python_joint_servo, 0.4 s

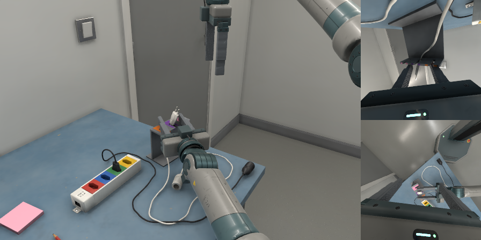R joints 0 111 17 119 -64 94 -147, 402 -484 313, 0 0 -100, 0 100 0, 128. L joints 53 -14 -80 71 34 -4 15, 535 -477 135, 19 -98 0, 98 19 0, 57. Torso joints 711. Camera 602 340 577, -11 -87 -48, -99 12 0
right.servo_j([-0.002, 1.931, 0.298, 2.071, -1.115, 1.642, -2.570])
right.gripper.move(0.128)
left.servo_j([0.924, -0.240, -1.400, 1.239, 0.598, -0.069, 0.268])
left.gripper.move(0.057)
torso.move(0.711)

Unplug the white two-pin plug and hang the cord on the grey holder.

right.servo_j([-0.002, 1.932, 0.299, 2.072, -1.114, 1.641, -2.570])
left.servo_j([0.903, -0.176, -1.363, 1.360, 0.583, -0.136, 0.265])
left.gripper.move(0.068)
